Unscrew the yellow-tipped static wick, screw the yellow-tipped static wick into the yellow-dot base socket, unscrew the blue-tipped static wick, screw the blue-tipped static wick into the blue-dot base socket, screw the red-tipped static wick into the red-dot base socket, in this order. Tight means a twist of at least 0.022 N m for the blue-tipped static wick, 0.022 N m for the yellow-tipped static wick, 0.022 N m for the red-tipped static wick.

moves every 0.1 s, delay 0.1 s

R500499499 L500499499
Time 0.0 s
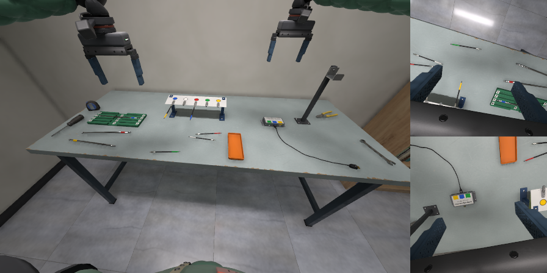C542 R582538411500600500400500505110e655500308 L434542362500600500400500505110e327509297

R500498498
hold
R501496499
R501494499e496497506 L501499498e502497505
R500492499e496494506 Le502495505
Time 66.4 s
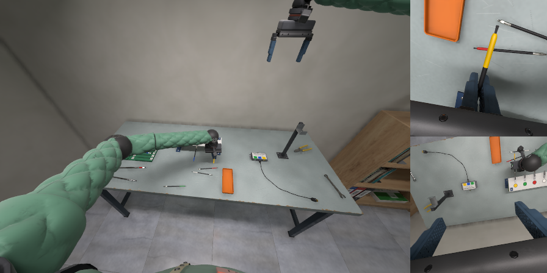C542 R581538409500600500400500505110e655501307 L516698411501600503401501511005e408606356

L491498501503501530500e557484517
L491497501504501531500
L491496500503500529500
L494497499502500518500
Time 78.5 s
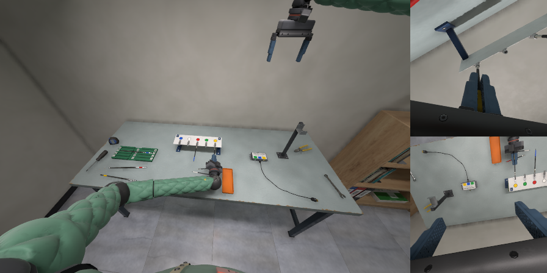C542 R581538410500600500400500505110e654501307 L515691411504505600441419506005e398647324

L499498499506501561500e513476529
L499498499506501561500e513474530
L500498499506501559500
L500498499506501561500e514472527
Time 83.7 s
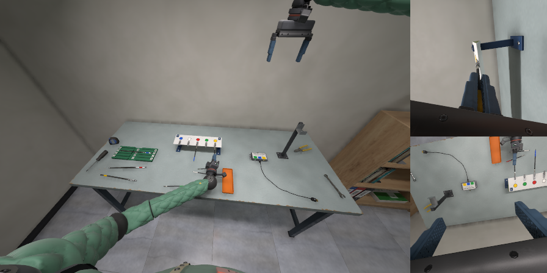C542 R581538410500600500400500505110e655501308 L517691412519503598464593504005e399671292

L499499498502500520500e500493514
L499500499505500542500e497485525
L498500499506500556500e496480532
L498500499506500560500e498479534
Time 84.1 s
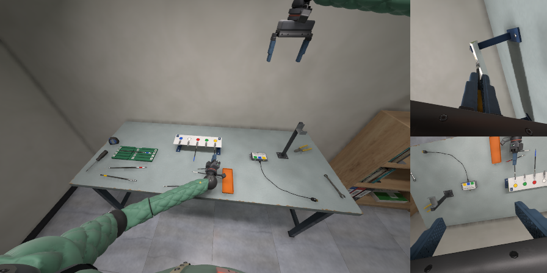C542 R581538410500600500400500505110e655501307 L517691412517506598431572508005e397666300

L498500499506500560500e500479534
L498500499506500561500e503478534
L498500499506501560500
L498499499506500560500e507478532
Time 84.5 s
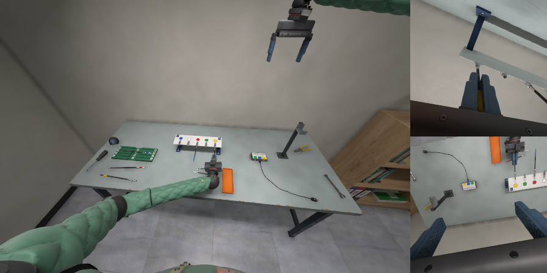C542 R581538410500600500400500505110e654501307 L516691412511509599401505511005e396659309

L498499499506500560500
L498499499506501560500e509477532
L498498499506501560500
L498498499506501560500e511475530
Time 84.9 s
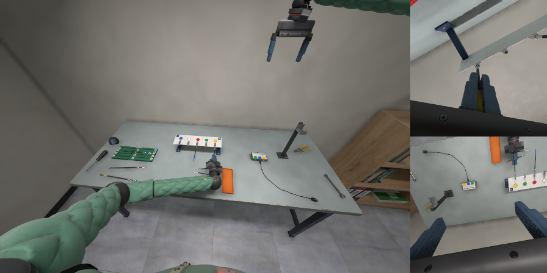C542 R581538410500600500400500505110e654501307 L516691412504505600440420506005e398648324

L498498499507501560500
L499498499506501560500e513473529
L499498498506501560500
L500498498506501561500e513471529
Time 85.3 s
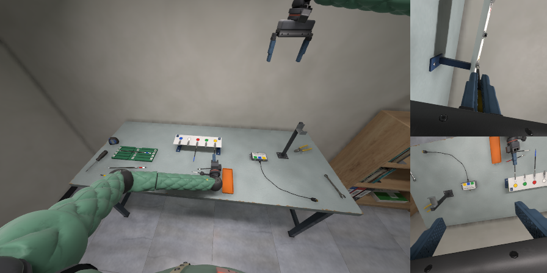C542 R581538409500600500400500505110e654501307 L515690412502499600511401498005e401641332

L500498498506501560500
L500498498505501560500e515469527
L500498498505501561500
L501499498505500561500e518465526
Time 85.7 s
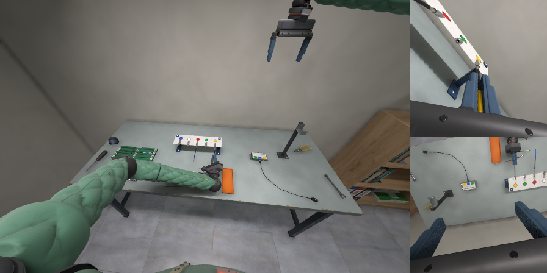C542 R581538409500600500400500505110e654501307 L516690411506491599588453490005e406625345

L501499498506500561500
L501499498505500560500e521464524
L500499498506500560500
L500499498506500560500e528463522
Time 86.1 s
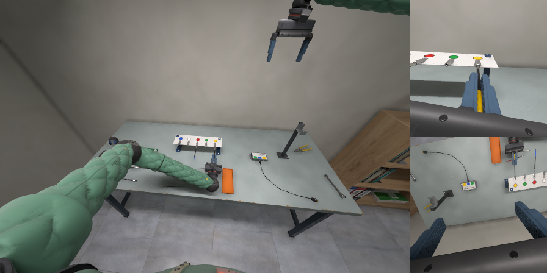C542 R581538409500600500400500505110e654501307 L516690411513491599595528490005e411614352

L501499498506500560500
L501499498506501559510e534463519
L500499498505501541500
L500498499502501518500
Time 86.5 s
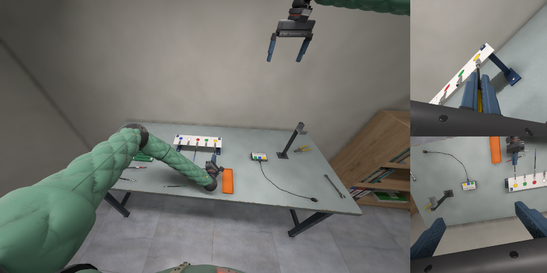C542 R581538409500600500400500505110e654501307 L516690411519497598534594496015e424595362

hold
hold
L500499499
hold
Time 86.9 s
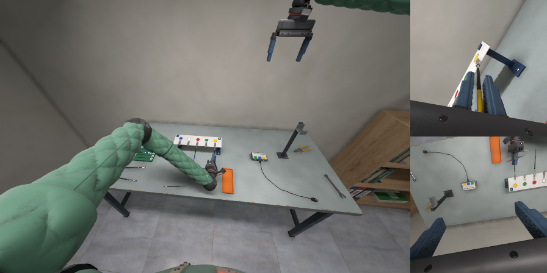C542 R581538409500600500400500505110e654501307 L516690411519498598527596497015e424595362

hold
hold
hold
hold
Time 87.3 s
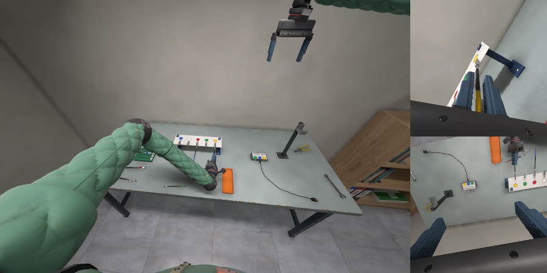C542 R581538409500600500400500505110e655501307 L517690411519498598527596497015e424595362

hold
L497498498
hold
hold
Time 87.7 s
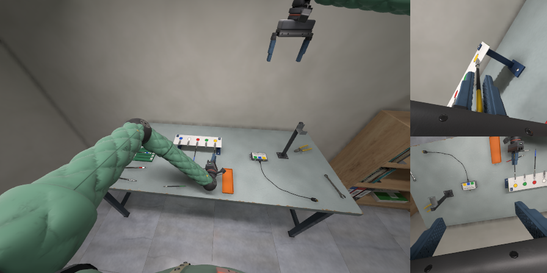C542 R581538409500600500400500505110e654501307 L516690411519498598527596497015e424595362

hold
L499498499498500477500e492518493
L499498499496500453500
L497499499494500440500e474544480
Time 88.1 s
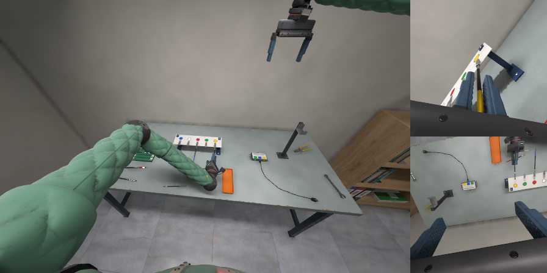C542 R581538409500600500400500505110e654501307 L516690411518495598555583494015e419601360

L497498499494500439500
L497497499494500439500e481541477
L497498499495500439500
L498498499495500440500e488538476
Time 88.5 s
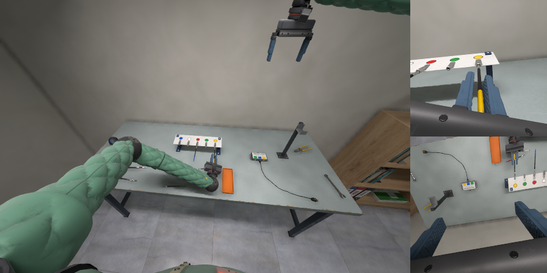C542 R581538409500600500400500505110e655501307 L516690411512492599599510489015e409617350

L497500498495500441500
L498499499495500441500e491533477
L497501499494500441500
L498499499494501441500e494529477
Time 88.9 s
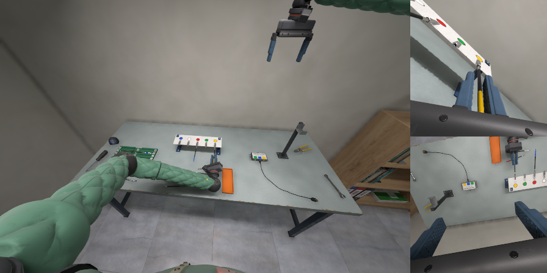C542 R581538409500600500400500505110e655501307 L515690412505493600580440492015e405628343

L498500498494501440500
L499499499495500440500e496527476
L499501498494500440500
L500500499494500440500e497524476
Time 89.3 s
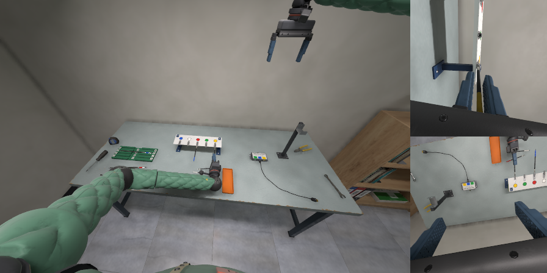C542 R581538409500600500400500505110e655501307 L515690412502500600496400501015e400642330

L499500498494500440500
L500499499494500440500e498522476
L499500498494500441500e498521476
L500499499494500441500
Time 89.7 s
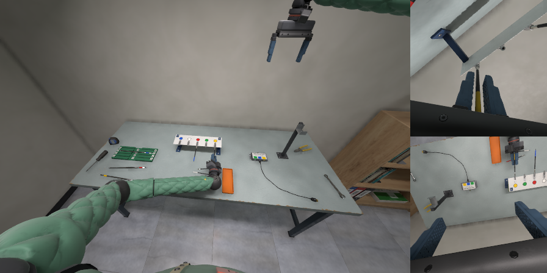C542 R581538410500600500400500505110e655501307 L515691412505507600429430508015e397650321

L500499498494500441500e500522474
L501499498494500440500e502520475
L501498499495500440500e504520475
L501498499495500440500e506521473
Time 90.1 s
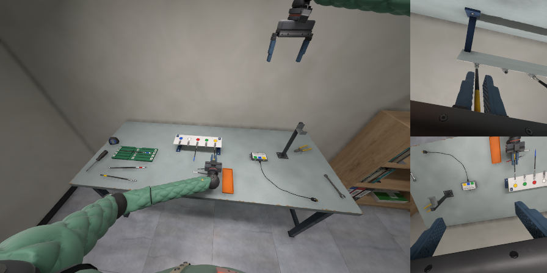C542 R581538410500600500400500505110e655501307 L516691412513509599402519511015e396661307

L500499499494500441500e508521473
L500498499494500442500e510519473
L499498498495500444484
L499498498497500463500e510512484
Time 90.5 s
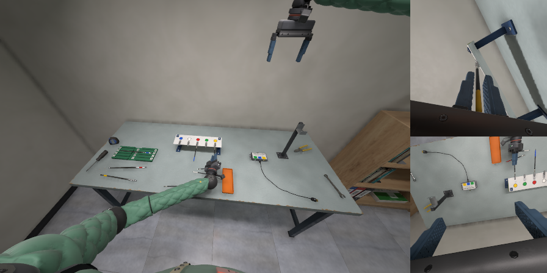C542 R581538410500600500400500505110e655501307 L516691412518505598448585505015e398669294

L499499498499500484500
L499497500
hold
hold
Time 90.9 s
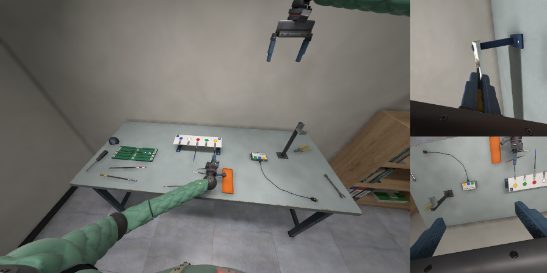C542 R581538410500600500400500505110e654501308 L516691412519503598461592505005e399670293

L498499500500500503500
L498500500502500521500
L498500500505500542500e497485526
L498500500506500555500e495479534
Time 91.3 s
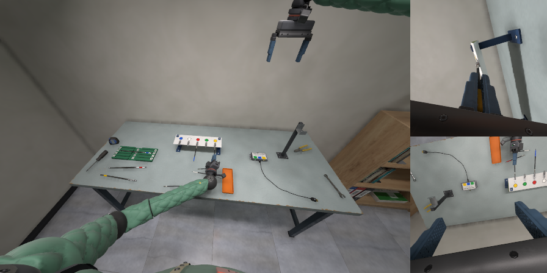C542 R581538410500600500400500505110e654501308 L516691412517505598436577507005e397668297

L498500500506500560500e497478535
L497500500506500561500e500478534
L497500500506500560500
L497500500506500561500e505478533
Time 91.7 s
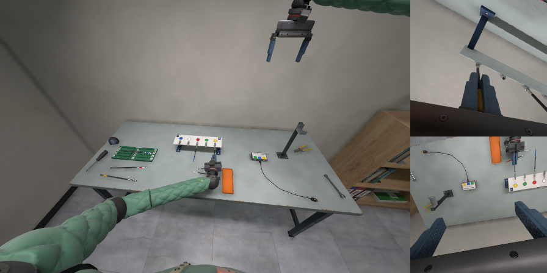C542 R581538410500600500400500505110e654501308 L516691412512508599401513511005e395661306

L497500500506500562500e507477534
L496499500506500562500e508476533
L497499500506500562500e510476532
L497499500506500561500
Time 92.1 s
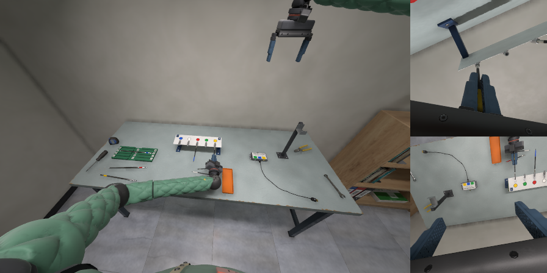C542 R581538410500600500400500505110e654501307 L515691412504506600434425507005e397650321

L497498500506500561500e511476530
L497498500506501563500
L497498500506501561500e512473529
L497498500506501561500
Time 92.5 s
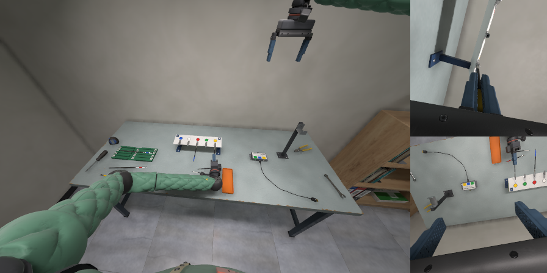C542 R581538410500600500400500505110e654501307 L515690411502498600514401498005e400640332

L498498500506501561500e513470528
L498498500506500561500
L499498500506501561500e515468528
L499498500506501561500
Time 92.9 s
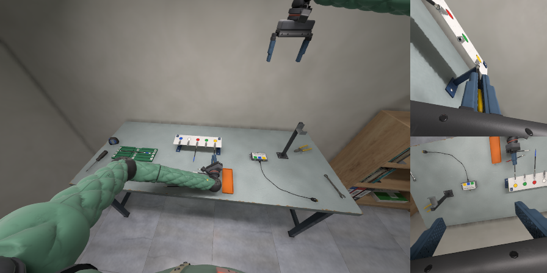C542 R581538409500600500400500505110e654501307 L515690411505492600578438491005e403632340

L499498500506500562500e518465527
L499499500506500562500
L499499500506500562500e522462526
L499499500506500561500
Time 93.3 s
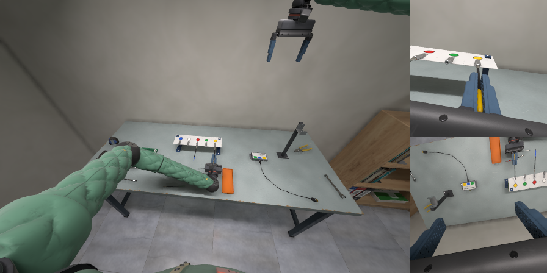C542 R581538409500600500400500505110e654501307 L516690411514491599595530490005e411614352

L499499499506500562500e529460524
L500499499506500562500
L500499499506500560510e536461519
L499499500505501541500
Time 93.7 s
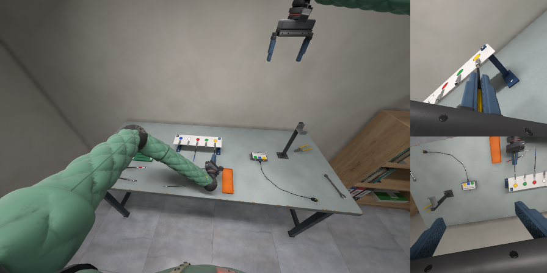C542 R581538409500600500400500505110e654501307 L516690411518497598539592496011e422598361

L499498500503501519500
hold
hold
hold
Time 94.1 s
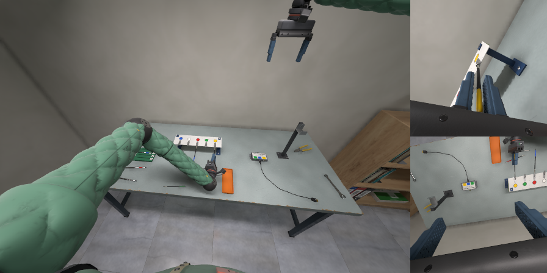C542 R581538409500600500400500505110e654501307 L516690411519497598523597498015e425594362

hold
hold
hold
hold
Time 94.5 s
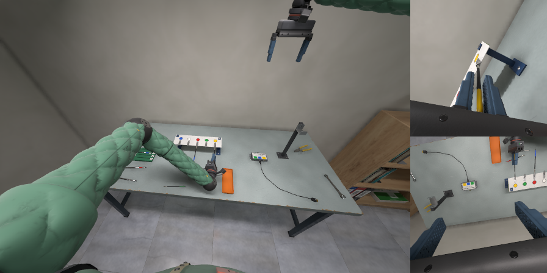C542 R581538409500600500400500505110e655501307 L516690411519497598523597498015e425594362

L500499499
hold
hold
L499498499
hold
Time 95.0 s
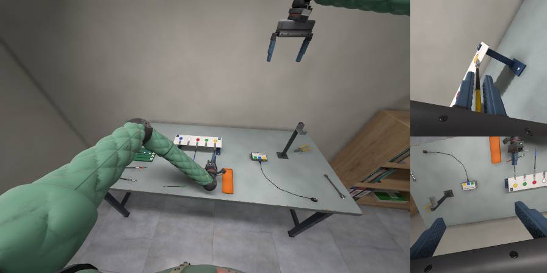C542 R581538409500600500400500505110e655501307 L516691411519497598523597498015e425595362

L499498499500500499500
L499498499498500481500
L499498498495500458500e479531487
L497498498494500443500
L497497499494500440500e476542479
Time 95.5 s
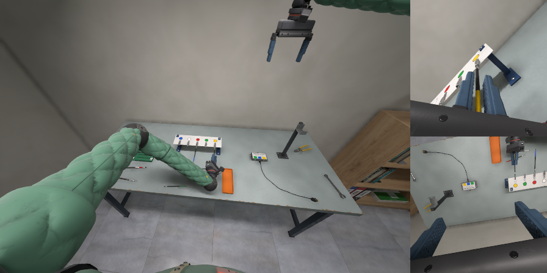C542 R581538409500600500400500505110e654501307 L516690411517495598566575493015e417604358

L496498499494500439500
L498497499495500439500e485540477
L498499498495500440500
L499499499495500439500e490537476
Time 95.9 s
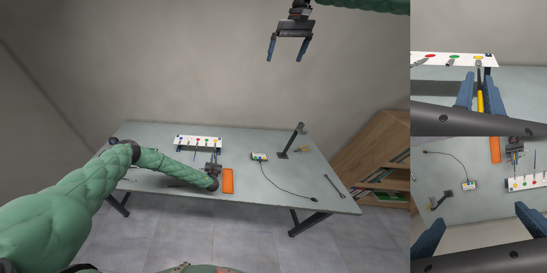C542 R581538409500600500400500505110e655501307 L516690412510492599599498489015e408620349

L498500499494500438500
L498499499494500439500e492533476
L497500498494500439500
L498499498495500439500e495529476
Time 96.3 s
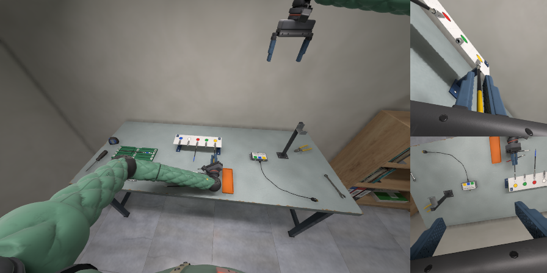C542 R581538409500600500400500505110e655501307 L516690412505495600570429493015e404630341

L497500499494500439500
L499499499495500439500e496526476
L500501498494500440500
L501500498494500439500e497524475
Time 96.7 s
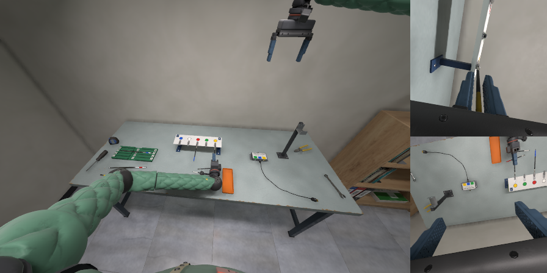C542 R581538410500600500400500505110e655501307 L516690412502502600479402502015e399645327

L499500499494500440500
L499499499494500440500e498521475
L500500498494500439500e498521475
L501498499495500440500
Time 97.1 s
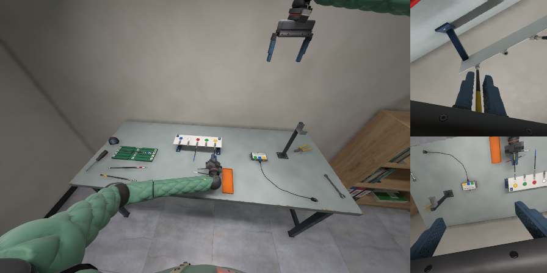C542 R581538410500600500400500505110e655501307 L516691412507508599413453510015e396654316

L501499499495500440500e502522473
L500499498494500440500e503519474
L500498499494500439500
L500498498494500439500e507521472
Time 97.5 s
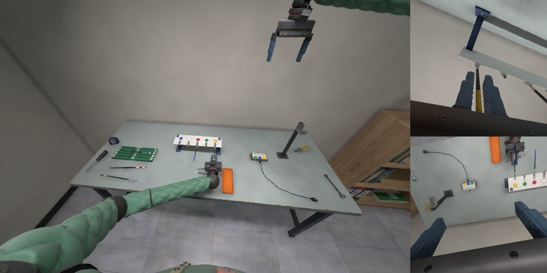C542 R581538410500600500400500505110e655501307 L516691412514508599407536510015e396663304

L500498498495500441500
L500498499495500443484e512518475
L500499499496500459500
L499498499498500480500
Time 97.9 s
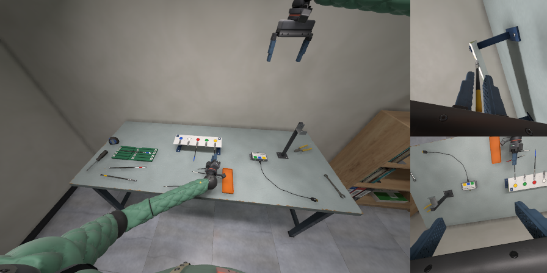C542 R581538410500600500400500505110e655501308 L517691412519504598458591504006e399671293

hold
hold
L499499499502500516500e500494513
L498500499504500539500
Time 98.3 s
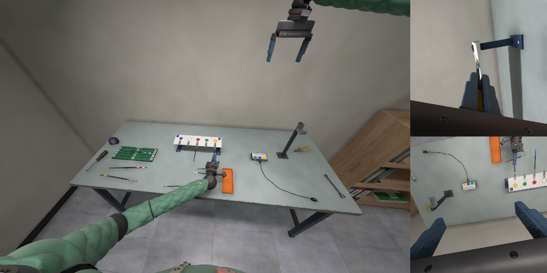C542 R581538410500600500400500505110e654501308 L517691412519504598455589505005e399670293

L498500499506500554500e495481531
L498500499506500560500e497478535
L498499499506500560500e499477535
L498499499506500561500
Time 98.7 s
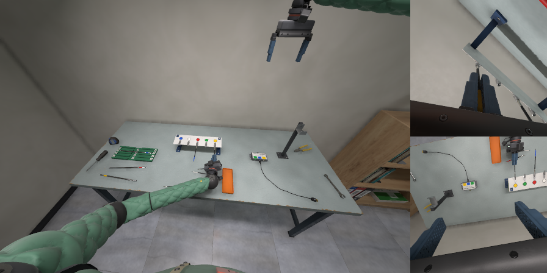C542 R581538410500600500400500505110e654501307 L516691412513508599404527510005e396662305

L497499499506500559500e504479532
L497499499506500560500
L497499499506500561500e507477533
L498499499506500561500
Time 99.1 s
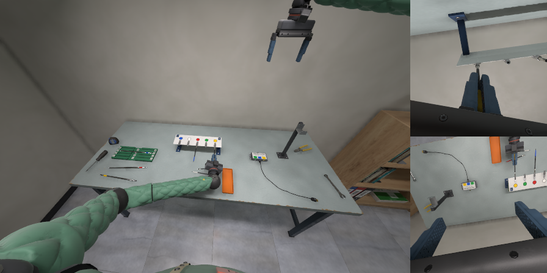C542 R581538410500600500400500505110e654501307 L516691412507507599412454509005e396656314

R498498498 L498498499506501559500e510476530
L498498499506501559500
L498498499506501561500e512474530
L498498499507501561500
